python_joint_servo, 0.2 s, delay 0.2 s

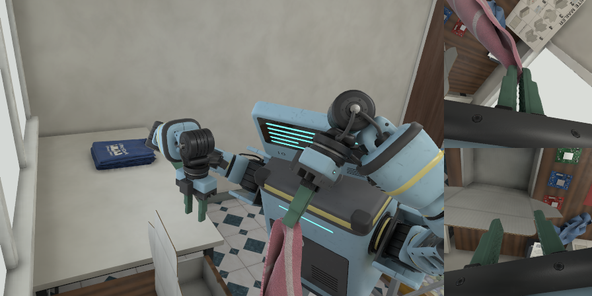R joints 139 52 -82 119 121 -106 73, 353 -223 1205, 0 1 -100, 0 100 1, 42. L joints 149 27 -71 87 98 -108 -18, 458 124 1414, 53 -9 -84, 85 15 51, 5. Torso joints 459. Base. Camera 928 371 1769, -68 -61 -40, -68 73 6
right.servo_j([2.418, 0.904, -1.432, 2.081, 2.119, -1.851, 1.281])
right.gripper.move(0.042)
left.servo_j([2.608, 0.469, -1.232, 1.510, 1.716, -1.891, -0.322])
left.gripper.move(0.005)
torso.move(0.459)
base.move(0.000, 0.000, 0.000)

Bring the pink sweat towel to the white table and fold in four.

left.gripper.move(0.007)
